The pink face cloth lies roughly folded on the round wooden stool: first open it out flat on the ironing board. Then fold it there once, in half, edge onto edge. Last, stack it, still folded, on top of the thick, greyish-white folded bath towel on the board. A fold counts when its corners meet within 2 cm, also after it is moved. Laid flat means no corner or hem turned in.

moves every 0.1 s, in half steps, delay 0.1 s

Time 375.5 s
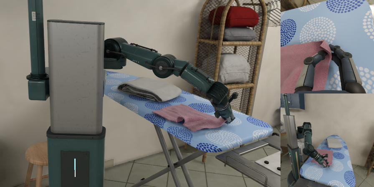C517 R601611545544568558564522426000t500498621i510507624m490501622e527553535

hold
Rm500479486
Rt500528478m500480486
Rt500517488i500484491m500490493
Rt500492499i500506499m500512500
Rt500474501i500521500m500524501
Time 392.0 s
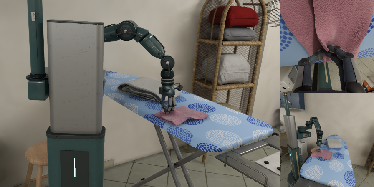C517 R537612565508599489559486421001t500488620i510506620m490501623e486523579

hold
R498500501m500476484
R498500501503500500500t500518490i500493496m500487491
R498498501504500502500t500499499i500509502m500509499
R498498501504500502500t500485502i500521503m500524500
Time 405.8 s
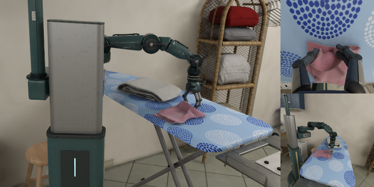C517 R569611590503600497567496426042t500471622i510527623m490528623e513537589

R487500513
R485498517
R485498517
R484498515e489506511
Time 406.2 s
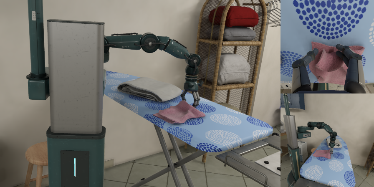C517 R567611593503600497567496426042t500471622i510527623m490528623e511536591

R485498514e490506510
R490500507
hold
hold
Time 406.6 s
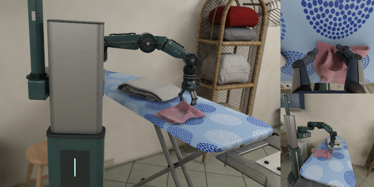C517 R565611596503600497567496426042t500471622i510527623m490528623e509537593

hold
R492496493499504498500
R485496487497508500500
R482496483497510500500
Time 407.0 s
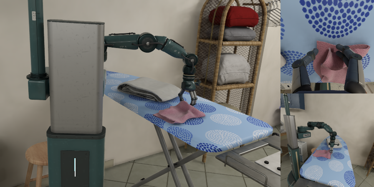C517 R564611594503600496565495424042t500471622i510527623m490528623e507536592

R485496484498512497500
R488500484498510497500
R487506487499508498500
R491512492
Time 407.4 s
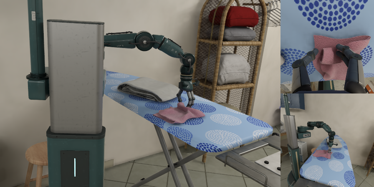C517 R561611591504600495559493419042t500471622i510527623m490528623e504535592

R495514496
R499508498
hold
hold
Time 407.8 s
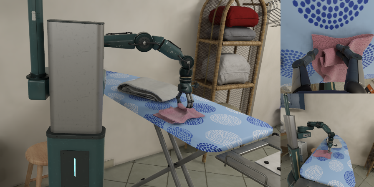C517 R561613591504600494558493419042t500471622i510527623m490528623e505536591

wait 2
Rt500501500i500498500m500498500
Rt500505500i500495500m500495500
R499500498i500495500
Rt500505500i500495500m500495500
R499498498t500505500i500495500m500495500
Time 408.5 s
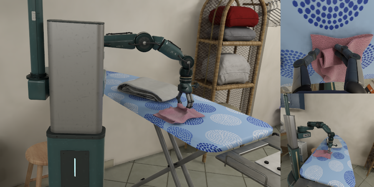C517 R561614591504600494558493419034t500475622i510523623m490524623e505536591

Rt500505500i500495500m500495500
Rt500505500i500495500m500495500
Rt500505500i500495500m500495500
Rt500505500i500495500m500495500
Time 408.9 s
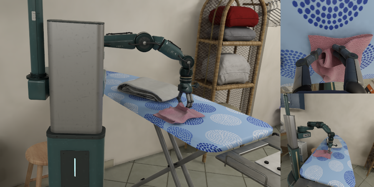C517 R561613591504600494558493419024t500481622i510518623m490520623e505536591

Rt500505500i500494500m500494500
Rt500505500i500494500m500494500
Rt500505500i500494500m500494500
Rt500505500i500494500m500493499
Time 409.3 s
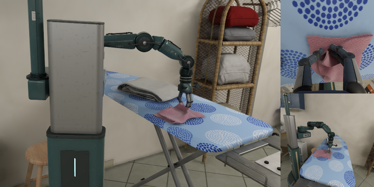C517 R561613591504600494558493419011t500487622i510511623m490515624e505536591

Rt500505500i500494500m500493499
Rt500505500i500494500m500493499
Rt500505500i500494500m500494500
Rt500505500i500494500m500494500
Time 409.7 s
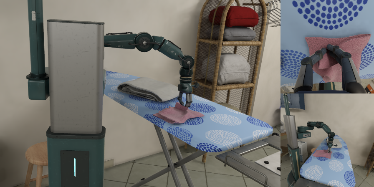C517 R561613591504600494558493419001t500491622i510505624m490509624e505536591

Rt500506499i500495499m500493499
Rt500506500m500492499
Rt500506499m500492499
Rt500504498i500496498m500496498
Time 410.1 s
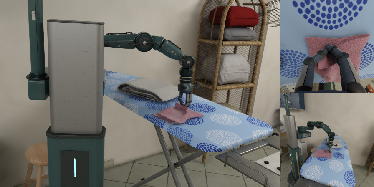C517 R561613591504600494558493419000t500495624i510502624m490504624e505536591

Rt500517490i500486493m500487493
Rt500527481i500477486m500479487
Rt500530476i500473482m500476484
Rt500526479i500477484m500479486
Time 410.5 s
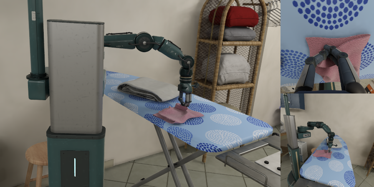C517 R561613591504600494558493419000t500504619i510495621m490497620e505536591

Rt500517486i500485490m500486491
Rt500514488i500489492m500489493
hold
R499498496t500512490m500488492
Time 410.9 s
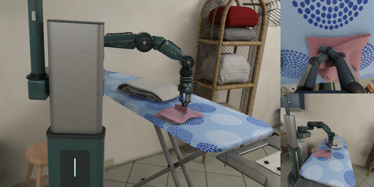C517 R561613591504600494558493419000t500513613i510488617m490491617e505536591

Rt500511492
Rm500488492
Rt500483509i500514506m500512506
R499498498t500483509i500515505m500513505
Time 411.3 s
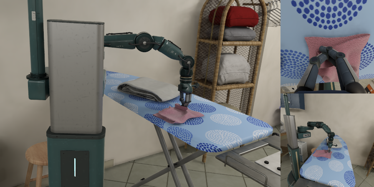C517 R561613591504600494558493419000t500512615i510490618m490492618e505536591

Rt500501499i500498498m500496497
Rt500514489i500485491m500486491
R500498497t500515487i500484490m500484490
Rt500514489m500487492
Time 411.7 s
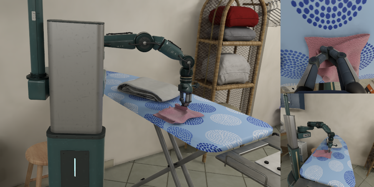C517 R561613590504600494558493419000t500512614i510489617m490491617e505536591

Ri500488492
Rt500484508i500515506m500513506
Rt500484508m500514505
hold
Rt500511493i500489494m500490494
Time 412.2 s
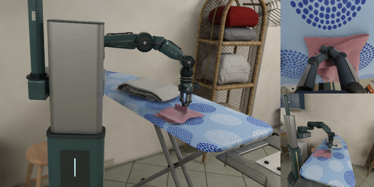C517 R561613590504600494558493419000t500508617i510493619m490494619e505536591

Rt500518485i500483489m500483489
Rt500516487i500484491m500485491
hold
Rt500483509i500514506m500513506
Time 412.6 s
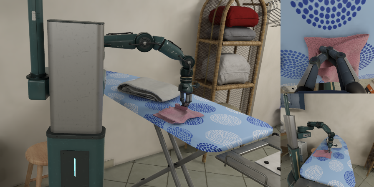C517 R561613590504600494558493419000t500513614i510489617m490490617e505536591

Ri500515505
Ri500513504
Rt500503499i500495498m500496498
R499496498t500503498i500495498
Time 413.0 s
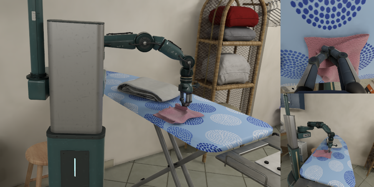C517 R561613590504600494558493419000t500510616i510493618m490493619e505536591

R500492500t500489505i500510503m500510502
R501486502t500469507i500526505m500527505
R502484503501502502500t500460508i500537505m500537505
R501486502t500465506i500534505
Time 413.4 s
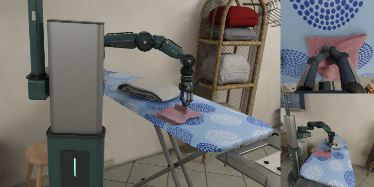C517 R562611591504600495558493419000t500502618i510499619m490500619e505535591

R503486500501500502500t500476502i500524502m500522502
R504484502
R502484503503500500500m500504500
R501486502503500500500t500498499i500502500
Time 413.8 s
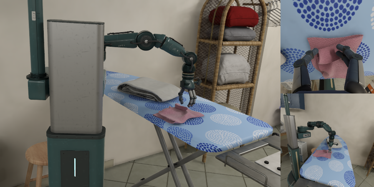C517 R563608592503600496558495419045t500470623i510529623m490529623e507533591

R501486502
R501488502501500502500
R500492500
hold
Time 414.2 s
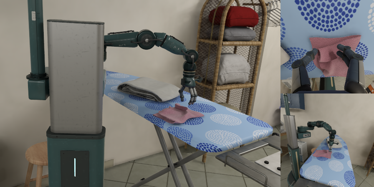C517 R564606592502600497558496419046t500469622i510530623m490530623e507533591

hold
R496496498500490500500
R495492496500478500500
R492488496500466500500
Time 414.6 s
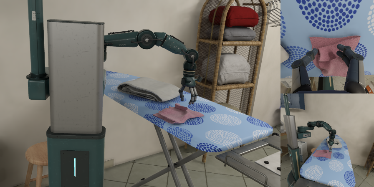C517 R563605592502600497564496424046t500469622i510530623m490530623e507532591

R489484496501454502500
R488480494501444502500
R487478493500438503500
R487476493500434503500e488488497
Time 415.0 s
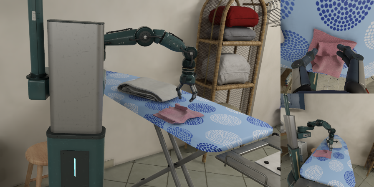C517 R562602591502600498587497450046t500469622i510530623m490530623e505529590

R487476493501434502500e489492496
R485478494501434502500
R487478493500434503500
R487478493500434503500
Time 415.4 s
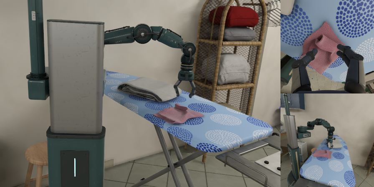C517 R559596589501600499600499505046t500469622i510530623m490530623e502525589

R487478493501436502500
R486480495501442502500
R488482494501448502500
R492486496500460500500
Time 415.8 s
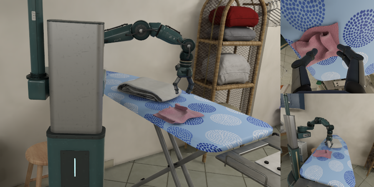C517 R556592588500600500588500548046t500469622i510530623m490530623e500521588

R493490498500474500500
R496494498500486500500
hold
hold
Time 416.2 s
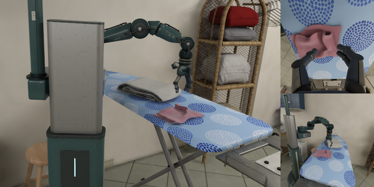C517 R555591588500600500581500559046t500469622i510530623m490530623e499520588

R497502500500510497500
R496504501498522494500
R495508504495536491500
R494512505496546488500
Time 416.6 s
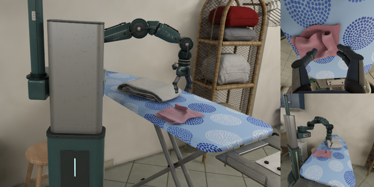C517 R555592589504600498589497545046t500469622i510530623m490530623e497520589

R494516505493556485500
R492516506492562483500
R493516508495564481500
R495518506497564480500
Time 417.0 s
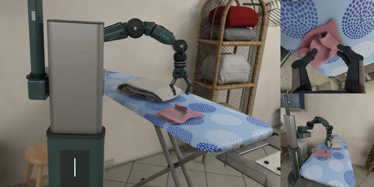C517 R554596590514599490599486502046t500469622i510530623m490530623e492521592

R495518506499562478500e474520512
R495518506502562476500
R495516506502560476500
R494516505500556477500
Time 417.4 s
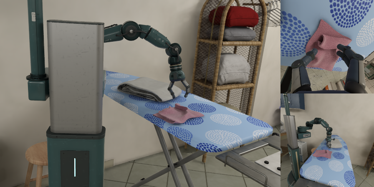C517 R554600591524595481585470457046t500469622i510530623m490530623e487525595

R497520502501544482500
R500524500502532486500
R502528496501518492500
R504532495500506497500
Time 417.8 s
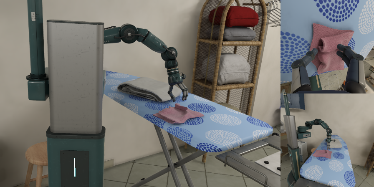C517 R553604592528593475569463438046t500469622i510530623m490530623e486528597

R505532494
R504528495
R502516496
hold
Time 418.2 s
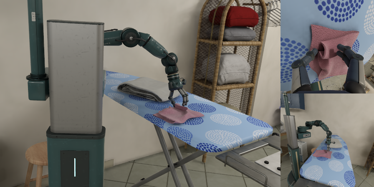C517 R555611591528593475568462437046t500469622i510530623m490530623e488532597

hold
hold
R506498498
R513498497
R516498495
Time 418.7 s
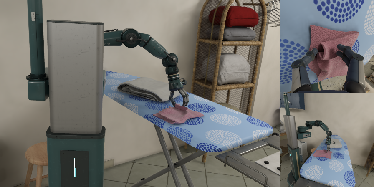C517 R555611591528593475568462438046t500469622i510530623m490530623e488533597

R514500489
R513500487
R512498486
R512498486
